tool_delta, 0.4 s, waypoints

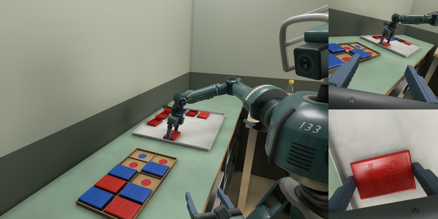R 45 520 1049, -18 98 10, 45 -1 89, 98. L 109 406 441, -17 0 99, 99 0 17, 80. Base. Camera 549, 0 34 94, 100 0 0

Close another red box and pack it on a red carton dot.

R531509442492507510489 L500501499501500500500 B500500500
